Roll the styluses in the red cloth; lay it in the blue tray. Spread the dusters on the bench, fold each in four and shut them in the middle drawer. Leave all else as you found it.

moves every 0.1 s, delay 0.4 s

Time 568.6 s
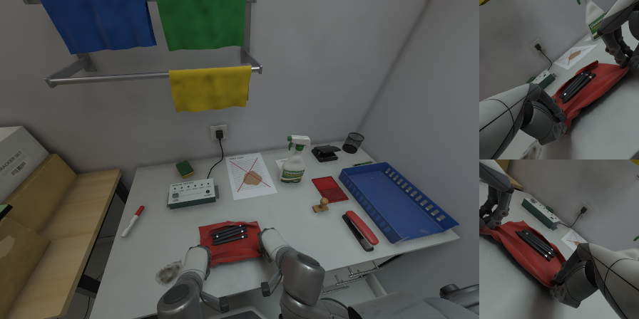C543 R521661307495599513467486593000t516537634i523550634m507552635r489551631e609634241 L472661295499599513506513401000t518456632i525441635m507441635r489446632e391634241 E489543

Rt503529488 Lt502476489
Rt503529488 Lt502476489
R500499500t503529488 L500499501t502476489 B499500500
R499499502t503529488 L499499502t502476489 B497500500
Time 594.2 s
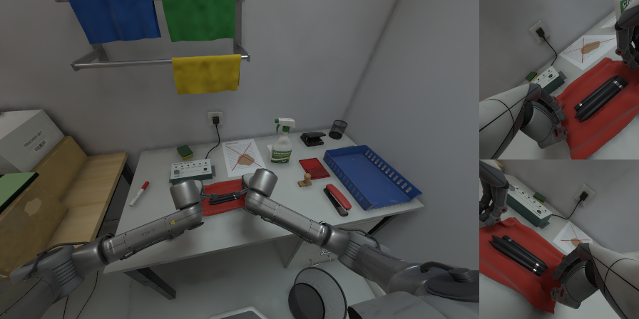C543 R508660365500600499476501597015t516535634i525566635m507566635r488566632e586632293 L458660356501600500517500401012t516463634i525435635m506434635r489433631e392617277 E489543

R500504499 L500504499
hold
hold
Rt500498500
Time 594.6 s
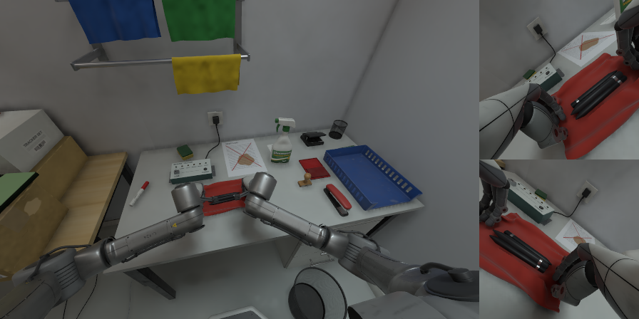C543 R508664365500600499476501597010t517538634i525565635m507566635r488566632e586633291 L458664356501600500517499401013t516464634i525435635m507434636r489433631e392618275 E489543

hold
Rt500497500
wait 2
R501501498t500498501 L500501499
R501502498t500500501i500499500m500499500r500498500
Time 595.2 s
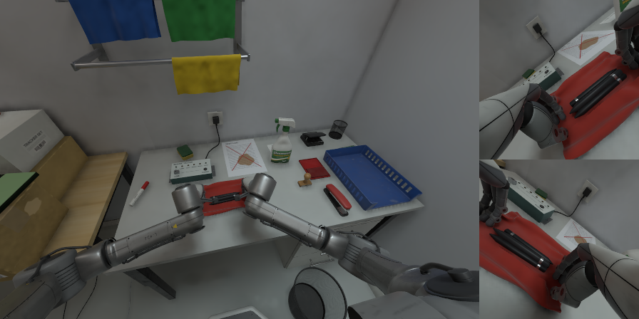C543 R508665365500600499476501597013t516536634i525566635m507566635r488566632e586633291 L458665356501600500516499401014t516465634i525435635m507434636r489433631e393618275 E489543

Rt500505499i500497499m500498499r500494500
R500502499m500497499
Rt500503499r500495500
Rt499500500m500499500
hold
Ri500501501m500501501r500501500 Lt499503501i500497501m500497500r500498500
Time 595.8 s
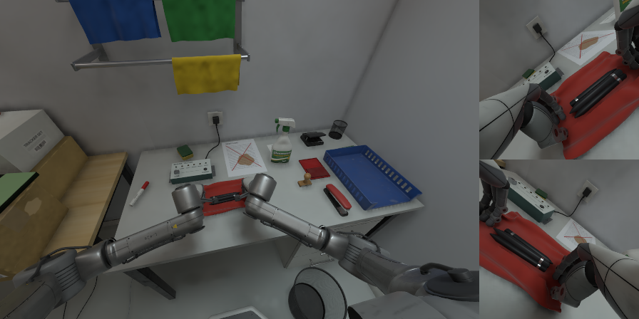C543 R508665365500600499476501597011t516537634i525565635m507565635r488564632e586633291 L458665356501600500516500401014t516464634i525435635m507434636r489433631e393618275 E489543

R501501498t499497501i500502501m500502501r500504500 L501501498t499504500i500497500m500496499
R501501496t499495501i500504501m500504501r500508500 L501502496r500498500
R501501495t498491501i500507500m500508500r500511500 L501501495t499507500i500496500m500496500r500496500
R501502495t499494501i500503500m500504500r500505500 L501501495t499507501i500498500m500498500r500498500
R501502496t498491501i500506500m500506500r500505500 L501501496t498511501i500495500m500496500r500495500
